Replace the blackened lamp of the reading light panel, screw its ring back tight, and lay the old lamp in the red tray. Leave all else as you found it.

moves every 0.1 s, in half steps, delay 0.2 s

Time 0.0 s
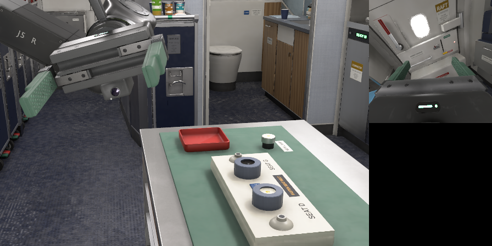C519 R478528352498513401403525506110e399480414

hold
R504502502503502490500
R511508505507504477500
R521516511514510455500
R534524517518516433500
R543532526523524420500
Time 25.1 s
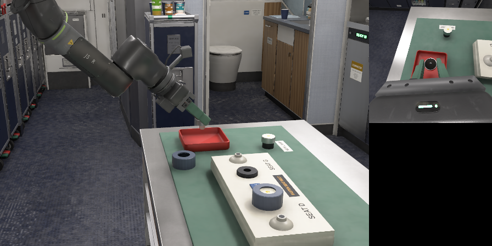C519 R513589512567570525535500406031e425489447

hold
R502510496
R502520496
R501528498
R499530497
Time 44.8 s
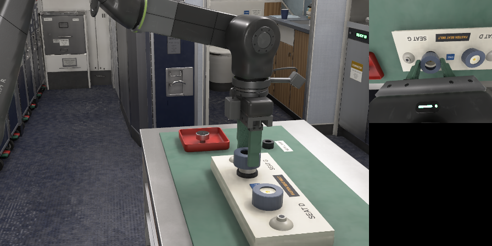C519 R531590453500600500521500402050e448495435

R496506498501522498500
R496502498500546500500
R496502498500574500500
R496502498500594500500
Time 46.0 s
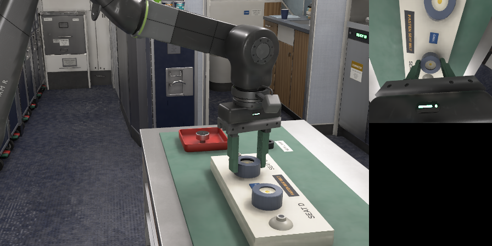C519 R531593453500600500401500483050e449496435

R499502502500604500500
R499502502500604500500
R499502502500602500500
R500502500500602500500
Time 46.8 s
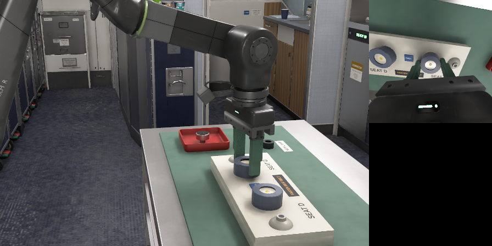C519 R531593453500600500482500598050e449496436

R500502500500604500500
R501502498500604500500
R501502498500604500500
R501502498500604500500
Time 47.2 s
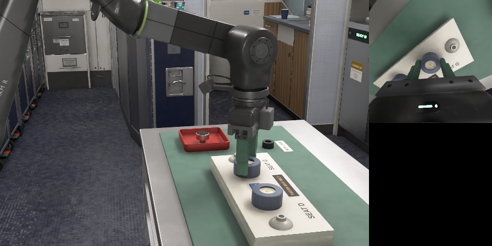C519 R531593453500600500557500582050e449496436

R501502498501602498500
R499502497501602498500
R499502497500604500500
R499502497500604500500
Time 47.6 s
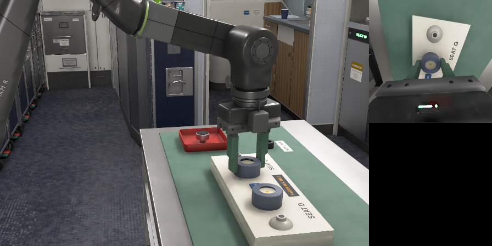C519 R531593453500600500598500519050e449496436

R499502497501602498500
R499500497500600500500
R499500497500584500500
R497502496501562498512
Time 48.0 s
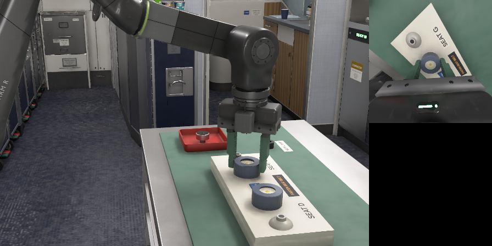C519 R531593453500600500583500444050e449496436

R496500498500534500500
hold
hold
hold
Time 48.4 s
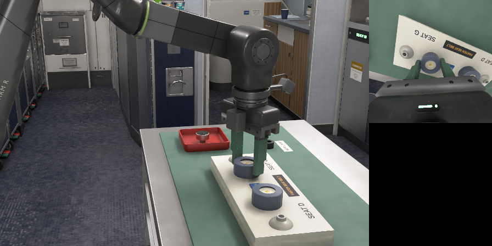C519 R531594453499600500556500417061e449496436

hold
R498498499501476498500
R498498499501450498500
R498498499500426500500
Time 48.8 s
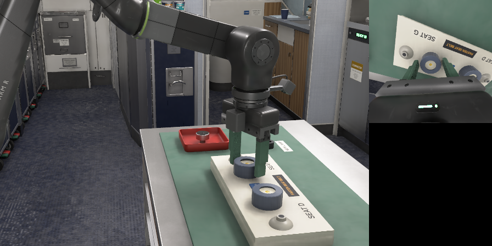C519 R531594453500600500558500418062e449496436

R499498497500406500500
R499498497500396500500
R496498498500396500500
R496498498500396500500
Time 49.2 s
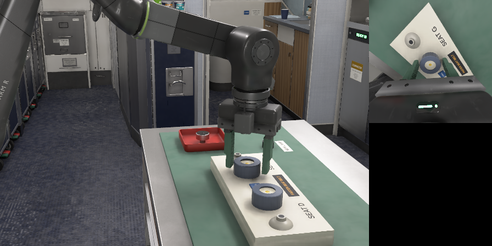C519 R532594453500600500597500477062e449496436

R498498499500396500500
R498498499500396500500
R498498499500396500500
R498498499500396500500
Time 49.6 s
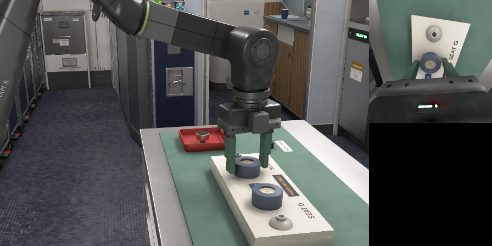C519 R531594453500600500584500554062e449496436

R498498499500396500500
R496498498500396500500
R496498498500394500500
R498498499502394501500
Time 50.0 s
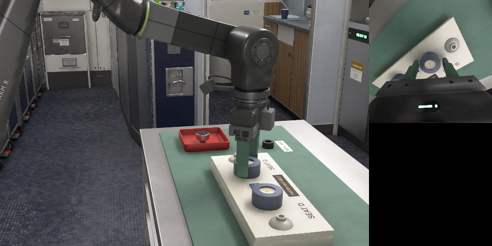C519 R531594453500600500520500598062e449496436

R498498499502396501500
R499498497500396500500
R496498498500396500500
R496498498500396500500
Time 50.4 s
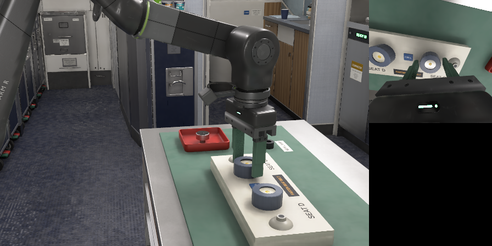C519 R532594453500600500443500582062e449496436

R498498499501400498500
R498498499501418498500
R498498499500440500500
R498498499500466500500
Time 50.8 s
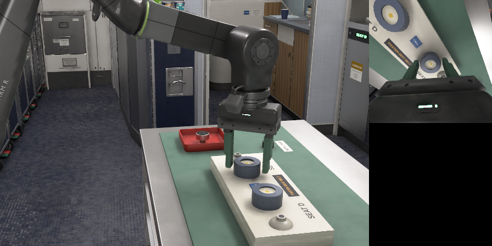C519 R531594453500600500403500523062e449496436

hold
hold
R496498498500502500478
hold
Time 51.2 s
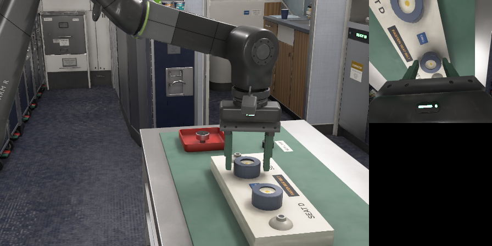C519 R531594453500600500400500508062e449496436

hold
hold
hold
hold
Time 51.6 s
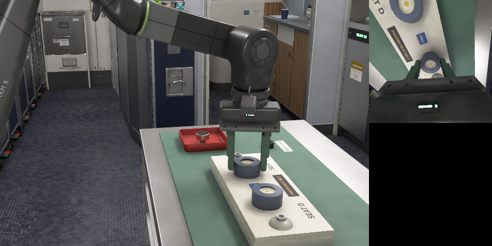C519 R531594453500600500400500509050e449496436

R499498497500504500500
R499498497500522500500
R498498499500546500500
R498498499500572500500
R498498499500590500500
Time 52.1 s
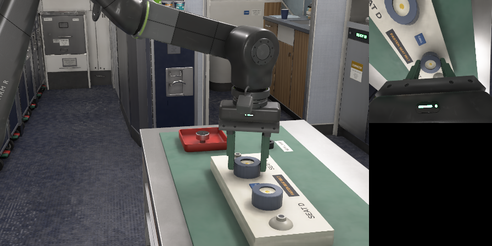C519 R531594453500600500404500527050e449496436

R498498499500598500500
R498498499500598500500
R498498499500598500500
R498498499500598500500
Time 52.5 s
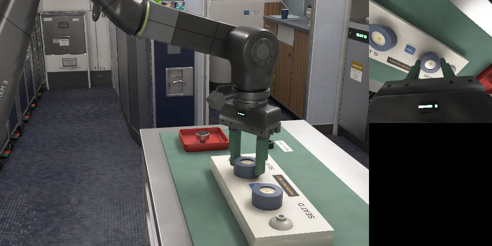C519 R531594453500600500445500584050e449496436

R498498499500598500500
R498498499500600500500
R498498499500600500500
R498498499500598500500
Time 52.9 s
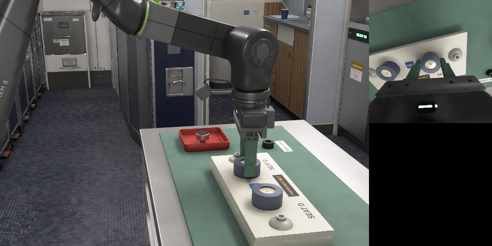C519 R531594453500600500518500598050e449496436

R498498499500598500500
R498498499500598500500
R498498499500598500500
R498498499500600500500
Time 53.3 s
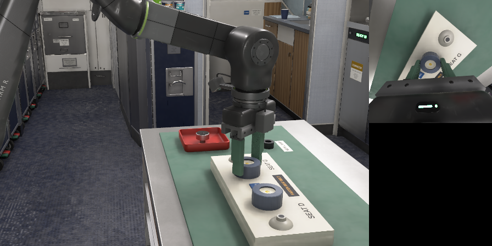C519 R531594453500600500581500559050e449496436

R497498501500600500500
R497498501500596500500
R498498499500584500500
R498498499500568500500
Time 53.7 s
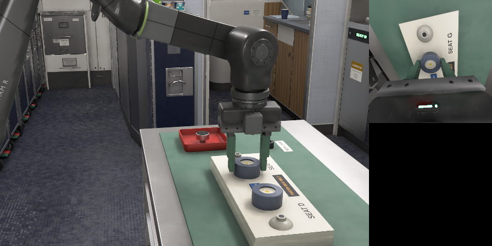C519 R531594453500600500599500488050e449496436

R500498500500550500500
R500498500500536500500
R500498500500520500500
hold
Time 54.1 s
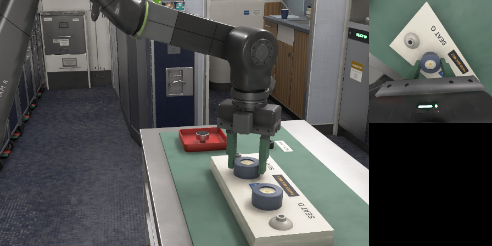C519 R531594453500600500587500450051e449496436

hold
R498498499502508501513
hold
hold
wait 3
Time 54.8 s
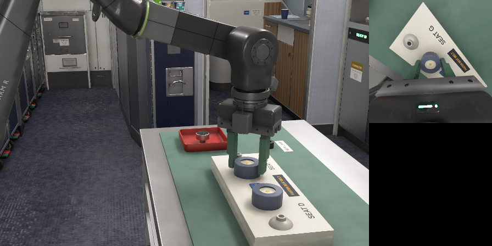C519 R531594453500600500586500450052e449496436

R498494499500502500504
R498476499
R494452499500500500511
R485426495
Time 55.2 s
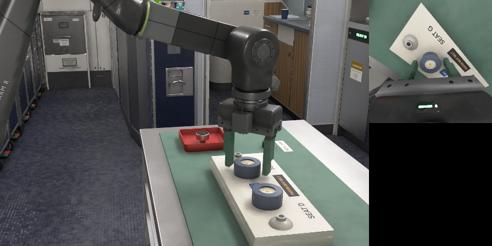C519 R532593453500600500585500447068e449496435

R471412490500500500515
R448420483
R430438478500500500506
R434458480
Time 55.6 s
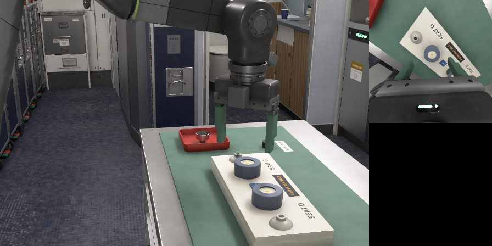C519 R527577452500600500585500447094e438490432

R452476485
R475490492
R490496497
hold
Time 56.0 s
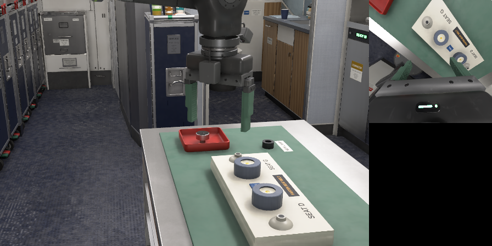C519 R515569448500600500585500447100e428486427

hold
hold
hold
hold
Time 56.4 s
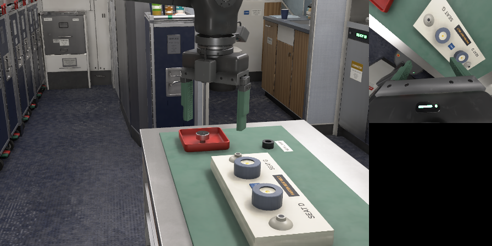C519 R514569448500600500585500447100e428486427

hold
hold
hold
hold
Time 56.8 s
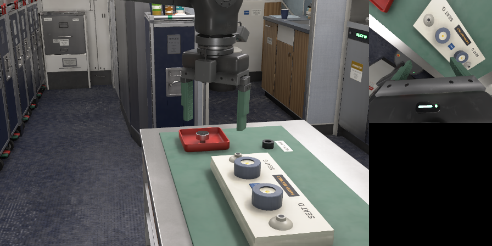C519 R515569448500600500585500447100e428486427

done
